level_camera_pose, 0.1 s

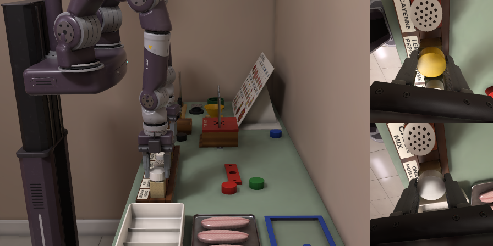R -95 546 1235, -1 100 0, 100 1 -7, 46. L -82 546 1526, -1 100 0, 95 1 -32, 46. Base. Camera 649, -1 31 95, 100 3 0
R476636559499600500600501493046 L479637632499600500595501468046 B500500500

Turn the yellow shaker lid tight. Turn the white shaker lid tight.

R476636558499600501584501445042 L480637632499600501566501425042
